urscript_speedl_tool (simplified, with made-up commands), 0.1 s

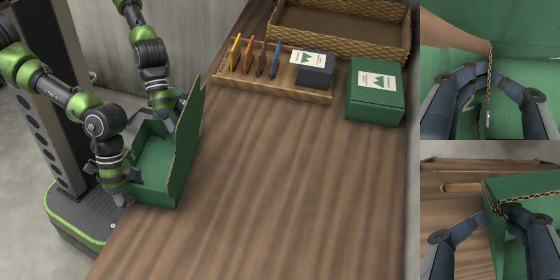R -202 835 566, 21 97 14, 21 -18 96, 6, tips 0 -10 142, 12 13 145, -12 13 145. L -75 814 772, 48 87 -13, -27 0 -96, 0, tips 0 5 143, 12 -9 147, -12 -8 146. Base. Camera 1687, 0 74 67, 100 0 0

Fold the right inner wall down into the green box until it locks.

right: speedl(in_tool([-0.003, -0.007, -0.013, -0.49, 0.01, 0.09]), a=5)
right: rq_move(255)
right: set_thumb([0.000, 0.000, 0.000])
right: set_index([0.000, 0.000, 0.000])
right: set_middle([0.000, 0.000, 0.000])
left: speedl(in_tool([0.001, 0.002, 0.003, 0.00, 0.00, 0.00]), a=5)
left: rq_move(255)
left: set_thumb([0.000, 0.000, 0.000])
left: set_index([0.000, 0.000, 0.000])
left: set_middle([0.000, 0.000, 0.000])
set_base([0.000, 0.000, 0.00])
